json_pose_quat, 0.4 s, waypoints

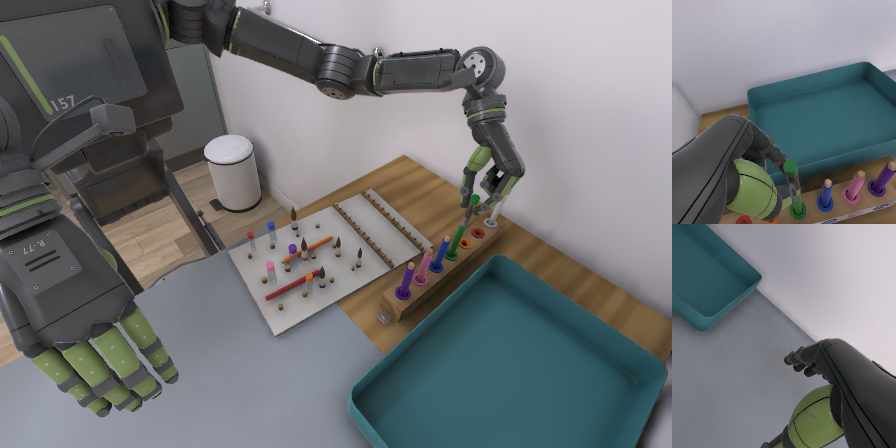R 524 -130 245, 0 0 -100, 100 0 0, 96, tips 15 -12 123, 21 106 124, 4 106 125, -13 107 122, -28 104 102. L 642 372 180, 0 -47 -88, -100 -1 0, 1, tips 16 -35 124, 17 -58 125, 7 -45 63, -10 -43 57, -22 -42 51. Base. Camera 769 -98 570, -48 49 -73, 70 71 2
{"right": {"position": [0.524, -0.130, 0.245], "rotation": [0.000, -0.707, -0.707, 0.001], "gripper": 0.096, "thumb": [0.015, -0.012, 0.123], "index": [0.021, 0.106, 0.124], "middle": [0.004, 0.106, 0.125], "ring": [-0.013, 0.107, 0.122], "little": [-0.028, 0.104, 0.102]}, "left": {"position": [0.642, 0.372, 0.180], "rotation": [0.171, 0.688, -0.684, 0.173], "gripper": 0.001, "thumb": [0.016, -0.035, 0.124], "index": [0.017, -0.058, 0.125], "middle": [0.007, -0.045, 0.063], "ring": [-0.010, -0.043, 0.057], "little": [-0.022, -0.042, 0.051]}, "base": [0.000, 0.000, 0.000]}

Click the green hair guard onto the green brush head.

{"right": {"rotation": [0.000, -0.707, -0.707, 0.000]}, "left": {"position": [0.642, 0.371, 0.165], "rotation": [0.175, 0.688, -0.683, 0.171], "thumb": [0.017, -0.045, 0.121], "index": [0.018, -0.047, 0.122], "middle": [0.007, -0.045, 0.064], "ring": [-0.010, -0.042, 0.057], "little": [-0.021, -0.041, 0.052]}}
